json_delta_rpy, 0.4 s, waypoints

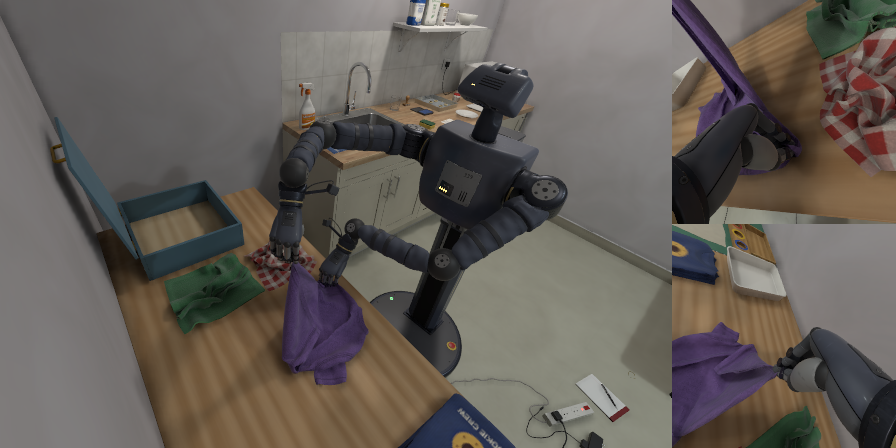R 670 -139 1095, 0 0 -100, 72 69 0, 0, tips 13 48 123, 22 50 126, 5 47 125, -13 47 122, -28 49 109. L 478 -203 818, 4 -13 -99, -97 -25 0, 0, tips 14 -41 124, 22 -51 126, 4 -50 125, -13 -46 122, -28 -49 110. Base. Camera 1041 333 1690, -58 -53 -62, -72 69 9

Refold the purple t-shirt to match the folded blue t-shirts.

{"right": {"position": {"x": 0.4, "y": 0.4, "z": 0.0}, "thumb": {"thumb_x": 8.0, "thumb_y": 37.4, "thumb_z": -25.0}, "index": {"index_x": -4.0, "index_y": -25.3, "index_z": -13.6}, "middle": {"middle_x": 0.3, "middle_y": -12.2, "middle_z": -7.4}, "ring": {"ring_x": 0.0, "ring_y": 0.4, "ring_z": 0.0}, "little": {"little_x": 0.1, "little_y": 0.7, "little_z": 0.0}}, "left": {"position": {"x": -1.5, "y": 4.2, "z": 6.0}, "rotation": {"roll": 0.0, "pitch": 0.1, "yaw": 0.1}, "thumb": {"thumb_x": 7.7, "thumb_y": -43.4, "thumb_z": -27.1}, "index": {"index_x": -4.3, "index_y": 26.0, "index_z": -14.0}, "middle": {"middle_x": 0.7, "middle_y": 11.6, "middle_z": -6.5}, "ring": {"ring_x": 0.0, "ring_y": -0.7, "ring_z": 0.0}, "little": {"little_x": 0.1, "little_y": -0.4, "little_z": -0.4}}, "base": {"forward": -0.3, "left": 0.0, "turn_left": 0.0}}
